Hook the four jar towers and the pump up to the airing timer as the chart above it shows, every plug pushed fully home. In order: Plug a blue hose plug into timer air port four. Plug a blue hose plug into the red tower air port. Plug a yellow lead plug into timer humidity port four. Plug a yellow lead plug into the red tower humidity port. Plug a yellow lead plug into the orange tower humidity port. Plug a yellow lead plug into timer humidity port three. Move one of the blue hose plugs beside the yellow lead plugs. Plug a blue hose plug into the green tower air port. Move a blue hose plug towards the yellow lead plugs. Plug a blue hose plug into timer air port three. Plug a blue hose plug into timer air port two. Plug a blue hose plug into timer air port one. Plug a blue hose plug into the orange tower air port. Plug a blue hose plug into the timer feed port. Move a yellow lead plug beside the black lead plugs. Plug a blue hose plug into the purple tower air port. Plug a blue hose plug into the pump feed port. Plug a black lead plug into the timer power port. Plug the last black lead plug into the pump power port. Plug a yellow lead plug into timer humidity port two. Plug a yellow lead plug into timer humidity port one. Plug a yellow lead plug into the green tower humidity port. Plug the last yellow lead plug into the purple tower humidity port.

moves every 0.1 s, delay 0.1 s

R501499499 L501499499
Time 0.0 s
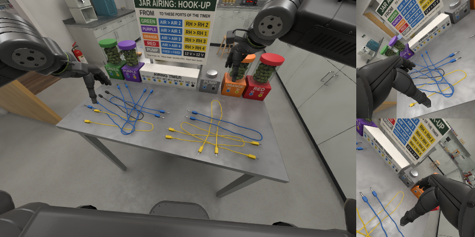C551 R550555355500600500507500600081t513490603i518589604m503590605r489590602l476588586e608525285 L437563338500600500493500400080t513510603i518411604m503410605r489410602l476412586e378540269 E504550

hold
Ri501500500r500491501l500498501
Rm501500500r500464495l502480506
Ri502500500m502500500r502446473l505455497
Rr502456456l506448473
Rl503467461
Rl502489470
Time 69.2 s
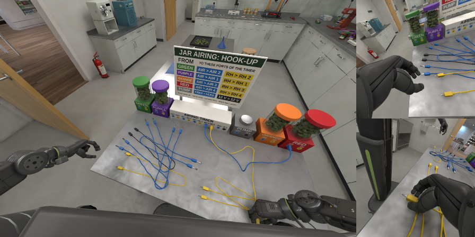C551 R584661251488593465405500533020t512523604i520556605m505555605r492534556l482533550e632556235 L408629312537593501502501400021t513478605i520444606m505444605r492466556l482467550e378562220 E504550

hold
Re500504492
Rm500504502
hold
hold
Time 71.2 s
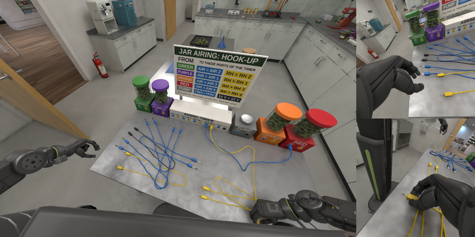C551 R584660251488593465405500532008t513530604i519550605m506550604r492533553l482533548e632556232 L408628312537593501502501400021t513478605i520444606m505444605r492466556l482467550e378562220 E504550

Rt502518493i499491497r500500498l500500498
Rt502520492i499490496m499490496r500500498l500500498
R501494500t502523490i498488496m499489495r500500498e500498492 Le501500500
R501481500t503525488i498487495m499488494r500500498l500500498e499490482 Le501500500
R506463504500503500500t502519493i498491497m499491496r500501498l500501498
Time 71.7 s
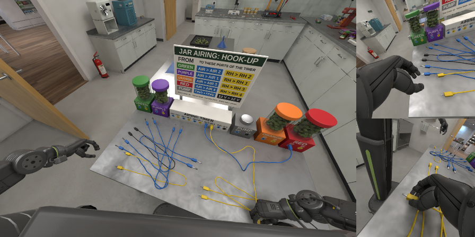C551 R584659251488593465405500532009t513529604i520551605m505551605r492533550l482533545e632555231 L408628312537593501502501400021t513478605i520444606m505444605r492466556l482467550e378562220 E504550

R513446509500508500500
R524440515500517500500t502520492i498490496m501490496
R536443522500528500500t503523490i498488495m500489495r500501499l500501499
R543457526500538501500t503525488i498487495m500487494
R546474527500544501500t503526487i498486494m499487493e487487467
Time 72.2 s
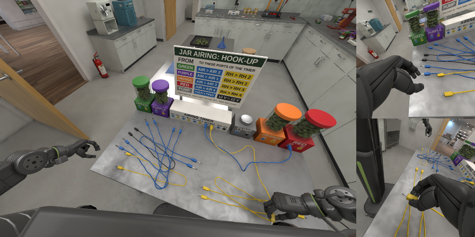C551 R592640256482593468414501550009t513529604i520550605m505551605r492535548l482535543e629545215 L408629312537593501502501400021t513478605i520444606m505444605r492466556l482467550e378563220 E504550

R545488527500547501500r499501499e489496474 Le499496501
R544497527500549500500e491500478
R544501526500549500500
R543502526500549500500
R543502525501549499500
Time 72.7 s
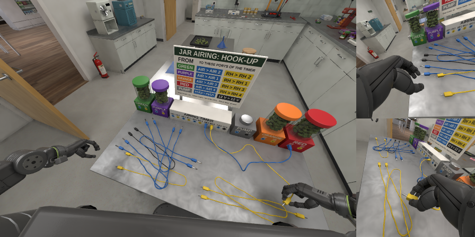C551 R608635267465593485460500592008t513530604i520550605m505550605r491535547l482535543e625542205 L408628312537593501502501400021t513478605i520444606m505444605r492466556l482467550e377562220 E504550

R542503525501549499500
R543502525500550499500
R542503524500550499500
R542503524500550499500
R541503525500550499500
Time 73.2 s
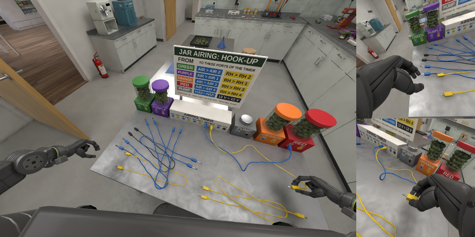C551 R624637278463593509525500597008t512529604i520550605m505550605r491535547l482535542e624543203 L408628312537593501502501400021t513478605i520444606m505444605r492466556l482467550e377562220 E504550

R541502525500549499500
R540502526500549499500e510500524
R540502526500549499500
R539503526500550499500
R539503526500550499500
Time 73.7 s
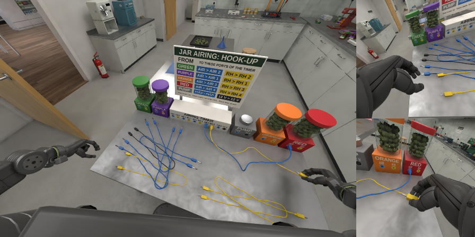C551 R640638289476592530579501561008t512529604i520550605m505550605r491535547l482535542e627543209 L408628312537593501502501400021t513478605i520444606m505444605r492466556l482467550e377562220 E504550

R539503526500550499500
R539503526499549499500
R538504527499549499500
R535513528499546499500
R531529531499540499500
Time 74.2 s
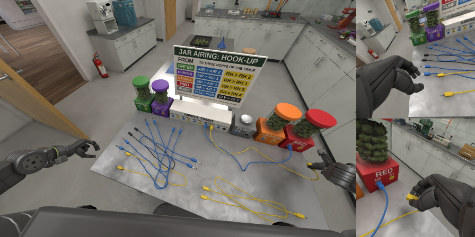C551 R657639299500592538600500499008t512529604i520550605m505550605r491535547l482535542e631550223 L408628312537593501502501400021t513478605i520444606m505444605r492466556l482467550e377562220 E504550

R526538532499530499500
R519536533
R512525528
R506513518
hold
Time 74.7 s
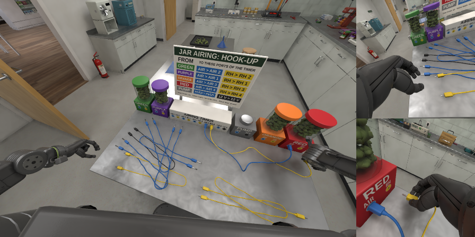C551 R666651311512593535595500468008t512529604i520550605m505550605r491535547l482535542e631562245 L408628312537593501502501400021t513478605i520444606m505444605r492466556l482467550e377562220 E504550

hold
Rt503519493i498490496m500490495r500501500
Rt503518493
hold
Rm499491496
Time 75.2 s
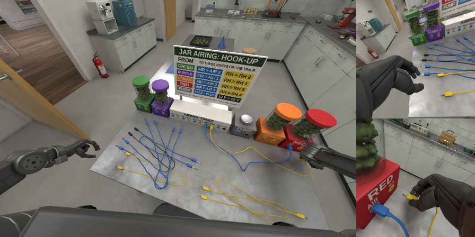C551 R667652313513593535595499468009t513529604i520550605m506550604r491536547l482535542e630564248 L408628312537593501502501400021t513478605i520444606m505444605r492466556l482467550e377562220 E504550

hold
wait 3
R502501504503501499500
R504501508505501499500
R506501513505501499500
R506500515504501499500
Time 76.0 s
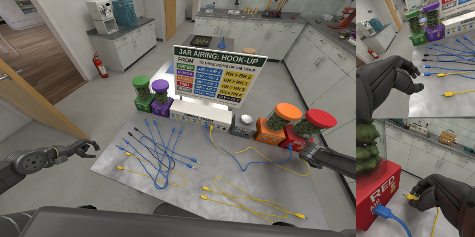C551 R667652314513592538594500467009t513529604i520550605m506550604r491536547l482535542e630564248 L408628312537593501502501400021t513478605i520444606m505444605r492466556l482467550e377562220 E504550

R505500512
hold
R501499503
hold
hold
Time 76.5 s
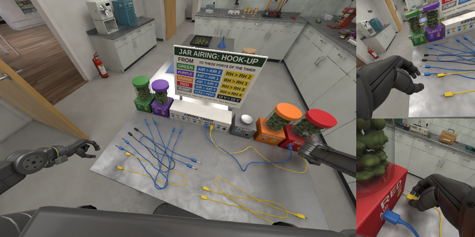C551 R669652318514591540594500466009t513529604i520550605m506550604r491536547l482535542e629566251 L408628312537593501502501400021t513478605i520444606m505444605r492466556l482467550e377562220 E504550

hold
R500499500
R501499501
R501499503
R502499504
R502499507
R503499508
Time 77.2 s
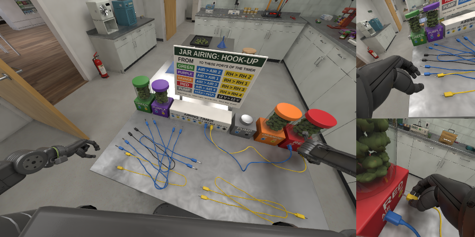C551 R669652319514591540594500466009t513529604i520550605m506550604r491536547l482535542e629566252 L408628312537593501502501400021t513478605i520444606m505444605r492466556l482467550e377562220 E504550

R502499507
hold
Rt504522491i498489496m499490495
Rt505524489i498488495m499488494
Rt505527487i497487494m499487493
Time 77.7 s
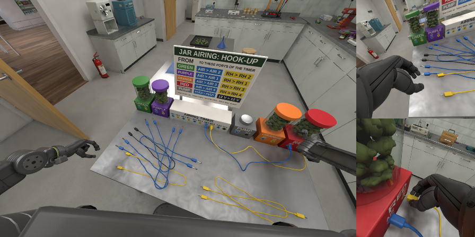C551 R670652321514591540594500466009t512529604i520550605m505550604r491536547l482535542e628567254 L408628312537593501502501400021t513478605i520444606m505444605r492466556l482467550e377562220 E504550

hold
Rt506531484i497484493m499485492
R499501503501504499500t509541473i498479489m499480487
R498502506502506499500t509542471i498478489m499479487
R499503507504505498500m499478487
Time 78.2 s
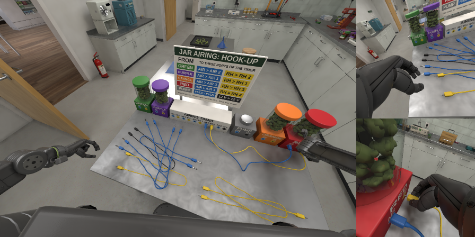C551 R670652322515590540594500465008t511530604i518550604m504550604r491536547l482535542e628567254 L408628312537593501502501400021t513478605i520444606m505444605r492466556l482467550e377562220 E504550

R501504507506502498500i497477488
R502502507504498499500
R503500509500497500500
R503499511497499502500
R502499513495501502500
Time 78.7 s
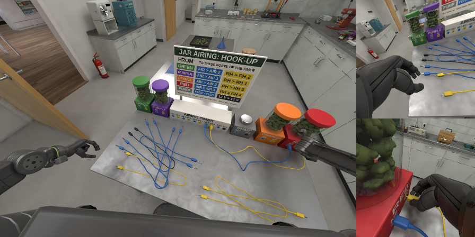C551 R671652324517589543593499463007t510530604i520549604m506550604r491536547l482535542e628569257 L408628313537593501502501400021t513478605i520444606m505444605r492466556l482467550e378562221 E504550

R501500512498502501500
R500501512501501500500t510542470i496479489m498479487
R500502510
hold
R500503509502499500500
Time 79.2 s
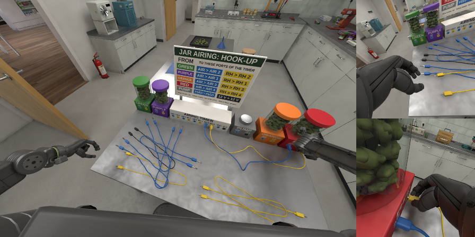C550 R671652325518590540592499461007t507531603i519549604m505551604r491536547l482535542e627569259 L408628313537593501502501400021t513478605i520444606m505444605r492466556l482467550e378562221 E504550

hold
hold
hold
R500501505t510534481i498483492m499483491
R500500501t503513496i499494498m500494498
Rt500499500i500501500m500500501
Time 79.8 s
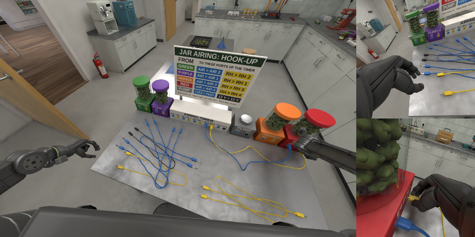C550 R671652325518589541592500461007t506531603i519549604m505551604r491536547l482535542e627569259 L408628313537593501502501400021t513478605i520444606m505444605r492466556l482467550e378562221 E504550

R500500500499499500500t500499500m500501500
R498501496496496502500t501499500i500501500m500502500
R497501491492494503500t501499500i500502500m500502499
R497500490493494503500t501498500i500502500m500502500
R498500493495496502500t500498499
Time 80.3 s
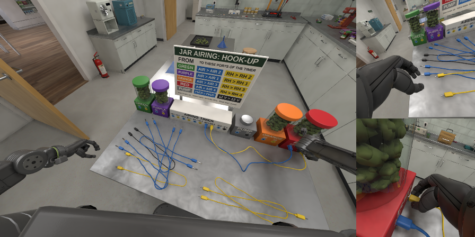C551 R670652323515591539593500464013t506528603i519552605m505554605r491536547l482535542e627568255 L408628312537593501502500400021t513478605i520444606m505444605r492466556l482467550e377562220 E504550

Rm500499500
Rt506501501i501499500m500498500r500498509l501498508
Ri501497501m500496501
R499499499t505502502m500496501
Rt502503501i501496500m500495500l500500502
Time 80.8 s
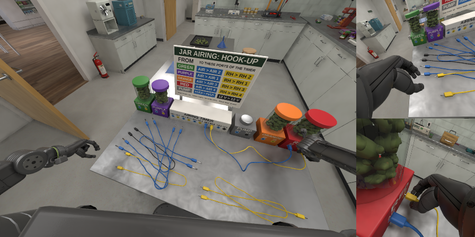C551 R670653321512593535595500467014t510526604i519552605m505553605r491534553l482533548e628567255 L408628312537593501502501400021t513478605i520444606m505444605r492466556l482467550e377562220 E504550

Rt501500500m500499499
Rt503518493i499490496m499491495r500500499l500500499
Rt505535481i496482492m499483491r500500497l500500498
Rt508543469i495476487m498478486
Rt508542471l501500498
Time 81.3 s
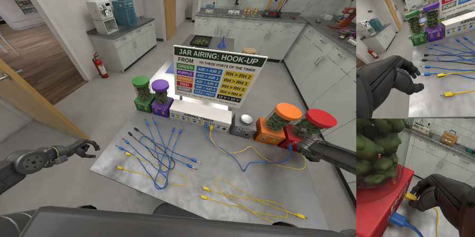C551 R670652321512593535595500467009t512529604i519550605m504550605r491534555l482533549e628567255 L408628312537593501502501400021t513478605i520444606m505444605r492466556l482467550e377562220 E504550

Ri498475487m502478487r500500498l501501498
Rt507540472r500500498
Rr500500498l500500498
hold
R498499502501504499500r500500498l500500498
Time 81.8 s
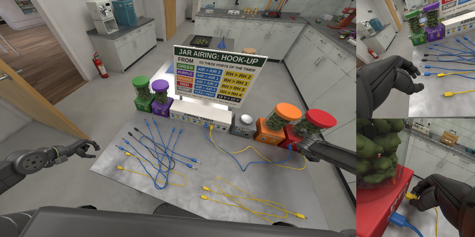C551 R670652321512593535594500467007t512530603i520550605m505550605r491534551l482534547e628567255 L408628312537593501502501400021t513478605i520444606m505444605r492466556l482467550e377562220 E504550

R497500504501508499500
R498500506503507499500
R501501507504502499500m499477486r500501498l500501498
R503500508502497499500
R504499510500495500500
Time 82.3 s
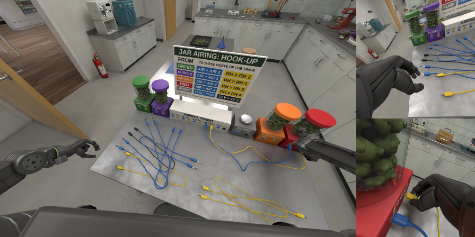C551 R670653322515592536592500461007t511530603i519550605m505550605r492534549l482534544e627569257 L408628312537593501502501400021t513478605i520444606m505444605r492466556l482467550e377562221 E504550

R503499510499497501500
R501499510499501501500m499476485r500501499l500501500
R500500509
hold
hold
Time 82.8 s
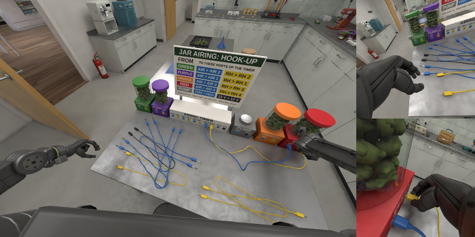C550 R671652324515592535593500463007t508530603i519549605m505551605r492536547l482535543e627569259 L408628313537593501502501400021t513478605i520444606m505444605r492466556l482467550e377562221 E504550

hold
R498500506
R496500504
R495500506501502500500
R496501509501504500500
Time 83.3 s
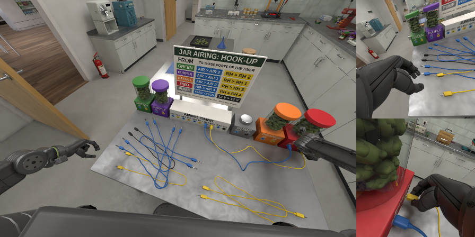C551 R670652323515592535592500462007t508531603i519549605m505551605r492536547l482535543e627569258 L408628312537593501502501400021t513478605i520444606m505444605r492466556l482467550e377562221 E504550

R498502511504502499500
R500502511506497498500
R502501509503492499500
R503499509499490501500
R502499510497494501500t510540472m498477486
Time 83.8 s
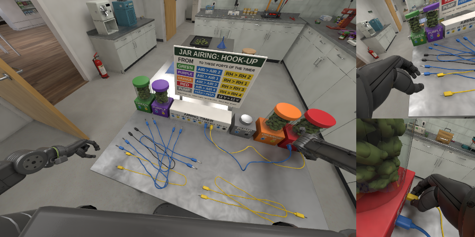C551 R671653324517591538592500461007t509531603i519550605m505551605r492536547l482535543e627569258 L408628312537593501502501400021t513478605i520444606m505444605r492466556l482467550e377562221 E504550

R500499510497500501500
R499500510499503500500
hold
hold
R499500509
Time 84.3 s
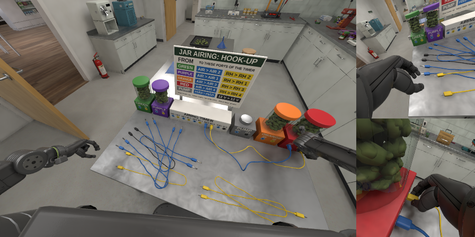C551 R671652325515592535592499462007t507531603i519549605m505551605r492536547l482535543e626570260 L408628313537593501502501400021t513478605i520444606m505444605r492466556l482467550e377562221 E504550

hold
hold
R500500505t506523490i499487495m499487494 L506503501499492500500e502504496
R500500501t501500500i500499500m500499500 L512505500499484500500e506514490
R500500500t500499500i500501500m500501500 L521508498499473500500e514535480
R500498499t500499500i499501500m500501500 L527509497500465500500e523554477
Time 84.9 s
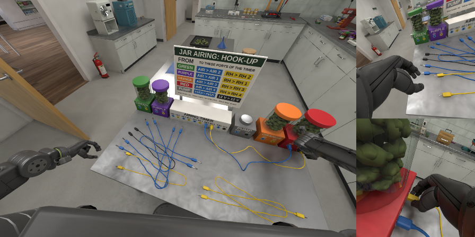C551 R671652324515592536592499462010t506529603i520551606m505552606r492536547l482535543e626570259 L410629312537593504511500401021t513478605i520444606m505444605r492466556l482467550e378563220 E504550

R498489495t501499499i499501499m500502499 L526508497501463500500e511533493
R496477489t501498499i499502499m500502499 L522504498502467500500e492496519
R492462478t503493500i500505499m500505499r500500501l500498502 L514501499502478500500e483476529
R486453467500498500500t504494501i501504500m500503500r500498505l500499502 L508500499
R475451460500490500500t504496502r500499504l501498504
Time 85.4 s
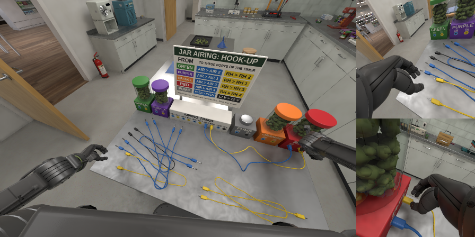C551 R669645320515592536593499462019t508524603i519555605m505556605r492536548l481534544e628565253 L418632311532593518550500413021t513478605i520444606m505444605r492466556l482467550e379570219 E504550

R465456459500479501500m500499500l500500503
R457469465499468501500r500500502l500500502
R452481474499461501500t501501500l500500501
R450490482499457501500r500500502l500500501e496478455
R449494486499455501500r500500502l500500501e494483460
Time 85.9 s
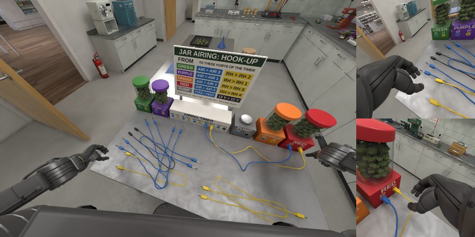C551 R655632308503592538600499495022t512522604i520557605m505556605r492534553l482533547e632552231 L419632311532593519552500414021t513478605i520444606m505444605r492466556l482467550e378568222 E504550

R449496488500454501500l500500501
R449497488500454501500l501500501 L500500500
R449497487500454500500r500500501
R448497488500454500500
R448496488500454501500r500499501l500500501
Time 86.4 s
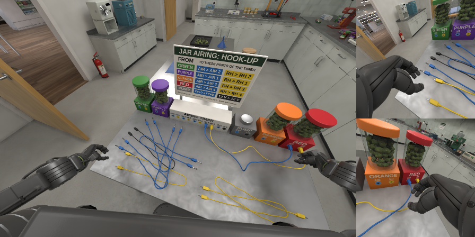C551 R634629303481593532585499553021t512523604i520557605m505556605r492534555l482533549e629545217 L419631311532593519552500414021t513478605i520444606m505444605r492466556l482467550e378568222 E504550

R449496489499454501500
R449496489499454501500
R450497490500455500500l500499501
R455498491500460501500
R463498492500468501500
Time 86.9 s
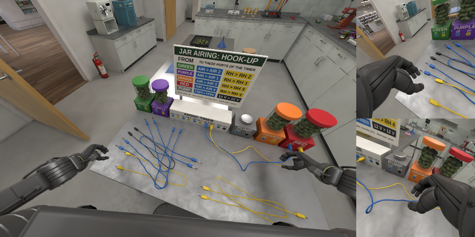C551 R614628299466593514539500592021t512523604i520557605m505556605r492534556l482533550e628538216 L419631311532593519552500414021t513478605i520444606m505444605r492466556l482467550e378568222 E504550

R476499494500479501500
hold
hold
R498500499
hold
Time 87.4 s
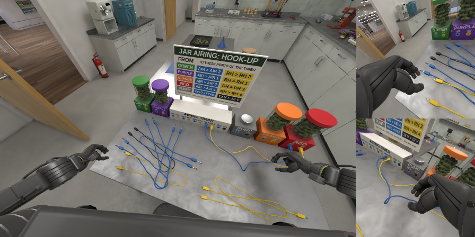C551 R607628297463593506517500599021t512523604i520557605m505556605r492533556l482533551e628533221 L419632311532593519552500414021t513478605i520444606m505444605r492466556l482467550e378568222 E504550

hold
hold
hold
L499500500
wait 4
B499496495
B498490487
B497482477
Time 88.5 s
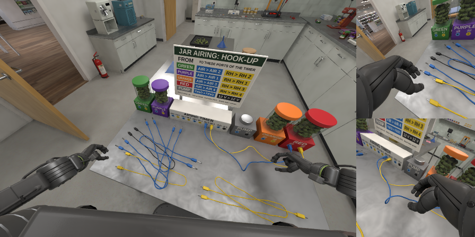C551 R607628297463593506517500599021t512523604i520557605m505556605r492533556l482533551e629533222 L419632311532593519551500414021t513478605i520444606m505444605r492466556l482467550e378568222 E504550

B496475467
B494468458
B492462450
B491455442
B490450435
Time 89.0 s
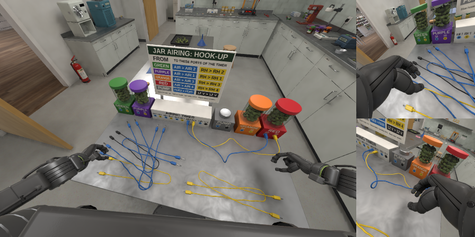C551 R607628296463593506517500599021t512523604i520557605m505556605r492533556l482533551e629533221 L419632311532593519551500414021t513478605i520444606m505444605r492466556l482467550e378568221 E504550

L501499498 B489446429
B487443424
B486440421
B486437418
B485436416
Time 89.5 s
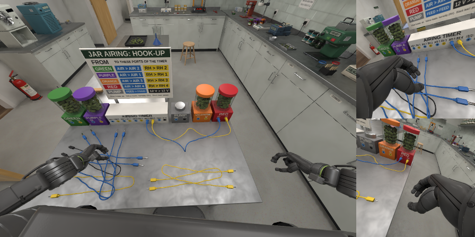C551 R606628296463593506517500599021t512523604i520557605m505556605r492533556l482533551e628533221 L419632311532593519551500414021t513478605i520444606m505444605r492466556l482467550e378568221 E504550

B485436415
B485437417
B486438419
B487441422
B488444426
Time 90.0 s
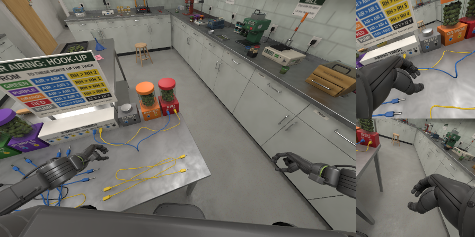C551 R606628296463593506517500599021t512523604i520557605m505556605r492533556l482533551e628533221 L419632311532593519552500414021t513478605i520444606m505444605r492466556l482467550e377568221 E504550

B489448431
B490452437
B491458445
B493464453
B494471462
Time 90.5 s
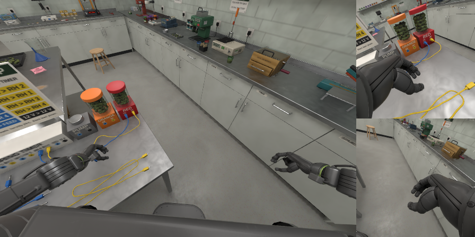C551 R606628297463593506517500599021t512523604i520557605m505556605r492533556l482533551e627533222 L418631311532593519552500414021t513478605i520444606m505444605r492466556l482467550e377568222 E504550

B496478471
B497485481
B499492490
hold
hold
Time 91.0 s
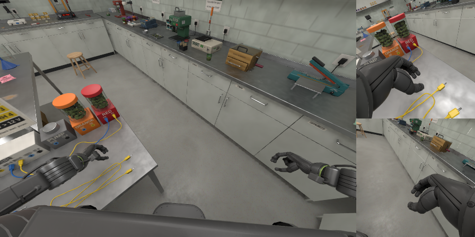C551 R606628297463593506517500599021t512523604i520557605m505556605r492533556l482533551e627533222 L418631311532593519552500414021t513478605i520444606m505444605r492466556l482467550e377568222 E504550

hold
hold
hold
L506503498500495500500e492485522
L512509498500490501500e485474549
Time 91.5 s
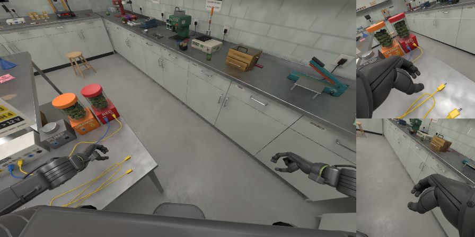C551 R606628297463593506517500599021t512523604i520557605m505556605r492533556l482533551e628533222 L419632311532593519552500414021t513478605i520444606m505444605r492466556l482467550e378568222 E504550

L518520500500486500500e483467583
L521530503500487500500
L520533505501490499500
L516530506
L510520503
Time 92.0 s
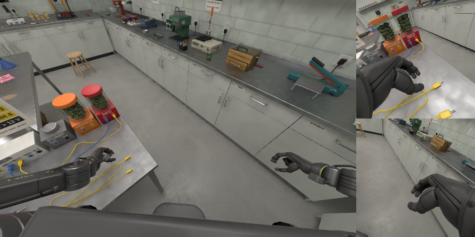C551 R606628297463593506517500599021t512523604i520557605m505556605r492533556l482533551e628533222 L424640311528593523563500423021t513478605i520444606m505444605r492466556l482467550e374558250 E504550

hold
hold
hold
hold
hold
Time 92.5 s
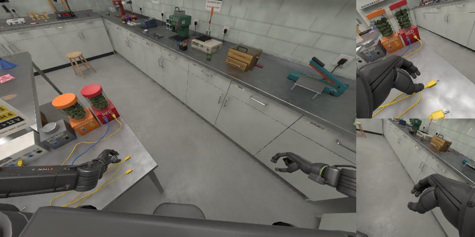C551 R606628297463593506517500599021t512523604i520557605m505556605r492533556l482533551e628533222 L427645312528593525565500424021t513478605i520444606m505444605r492466556l482467550e375558262 E504550

L504510504e505507514
L509521507500499500500e510515528
L513530510e514523535
L515533511e516527533
L513531509500499500500e514527524
